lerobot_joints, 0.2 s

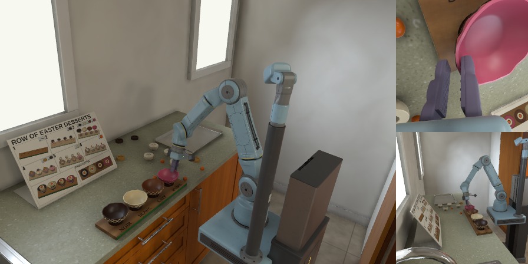R joints 9 22 18 124 13 47 -37, 439 108 68, -9 38 -92, -18 91 39, 14. Torso joints 510. Base. Camera -422 1034 884, 56 -71 -43, -76 -64 7
{"j1.pos": 9.4, "j2.pos": 21.6, "j3.pos": 17.6, "j4.pos": 124.1, "j5.pos": 13.1, "j6.pos": 47.2, "j7.pos": -36.5, "grip.pos": 19, "t1.pos": 510.5, "forward.pos": 0.0, "left.pos": 0.0, "turn_left.pos": 0.0}

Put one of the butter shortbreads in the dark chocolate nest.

{"j1.pos": 9.4, "j2.pos": 20.8, "j3.pos": 17.6, "j4.pos": 123.7, "j5.pos": 12.5, "j6.pos": 48.6, "j7.pos": -36.4, "grip.pos": 19, "t1.pos": 510.5, "forward.pos": 0.0, "left.pos": 0.1, "turn_left.pos": 0.0}
